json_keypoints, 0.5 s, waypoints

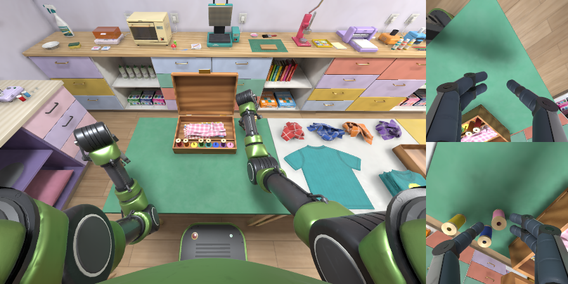R 720 -210 853, 1 0 -100, -65 76 -1, 43, tips 0 -31 145, 12 30 146, -12 29 146. L 414 402 962, 0 0 -100, 67 74 0, 33, tips 0 26 145, 12 -25 146, -12 -24 146. Base. Head 0 55. Camera 106 1 1532, 57 0 -82, 0 -100 0
{"right": {"points": [719.3, -209.1, 973.0, 740.7, -233.7, 853.3, 699.5, -185.6, 852.8], "thumb": [0.0, -30.9, 145.3], "index": [11.5, 29.8, 146.5], "middle": [-11.5, 29.5, 146.4]}, "left": {"points": [414.2, 402.4, 1081.9, 432.1, 422.1, 961.9, 396.5, 382.7, 961.9], "thumb": [0.0, 25.6, 145.2], "index": [11.5, -24.7, 146.4], "middle": [-11.5, -24.2, 146.5]}, "base": [0.0, 0.0, 0.000], "head": [-0.002, 0.961]}

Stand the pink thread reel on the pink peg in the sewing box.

{"right": {"points": [719.7, -210.0, 959.0, 740.0, -232.6, 839.0, 700.3, -186.7, 839.0], "thumb": [0.0, -26.9, 145.3], "index": [11.5, 25.8, 146.4], "middle": [-11.5, 25.5, 146.4]}, "left": {"points": [414.1, 403.1, 1081.6, 432.1, 423.0, 961.7, 396.3, 383.3, 961.6], "thumb": [0.0, 25.7, 145.2], "index": [11.5, -25.9, 146.7], "middle": [-11.5, -24.4, 146.4]}, "base": [0.3, -0.2, 0.000], "head": [-0.002, 0.960]}
